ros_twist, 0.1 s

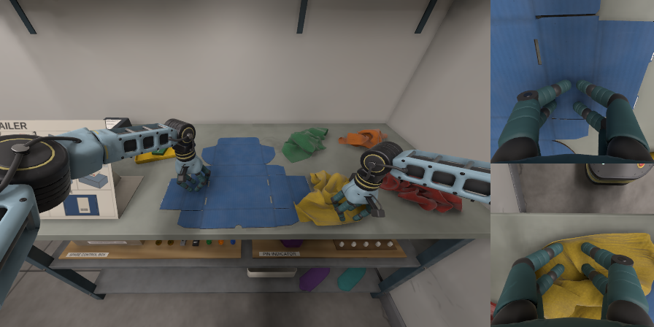R 477 -320 835, 1 1 -100, -2 100 1, 25, tips 18 -21 131, 19 20 131, -19 22 132, -19 -20 131. L 592 181 837, 1 -2 -100, 0 100 -2, 6, tips 19 13 129, 19 -9 128, -19 -33 131, -19 9 128. Base. Camera 135 -1 1330, 76 0 -65, 0 -100 0

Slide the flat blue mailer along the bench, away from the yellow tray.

right_twist: {linear: {x: 0.000, y: 0.000, z: 0.000}, angular: {x: 0.00, y: 0.00, z: 0.00}}
right_gripper: {position: 0.030}
right_thumb: {thumb_x: 0.004, thumb_y: -0.022, thumb_z: 0.002}
right_index: {index_x: 0.000, index_y: 0.019, index_z: -0.004}
right_middle: {middle_x: 0.000, middle_y: 0.000, middle_z: 0.000}
right_ring: {ring_x: 0.000, ring_y: -0.023, ring_z: -0.004}
left_twist: {linear: {x: 0.000, y: 0.000, z: 0.000}, angular: {x: 0.00, y: 0.00, z: 0.00}}
left_gripper: {position: 0.022}
left_thumb: {thumb_x: 0.000, thumb_y: 0.045, thumb_z: 0.018}
left_index: {index_x: 0.000, index_y: -0.070, index_z: 0.023}
left_middle: {middle_x: 0.000, middle_y: -0.035, middle_z: 0.022}
left_ring: {ring_x: 0.000, ring_y: 0.069, ring_z: 0.023}
cmd_vel: {linear: {x: 0.000, y: 0.000}, angular: {z: 0.00}}
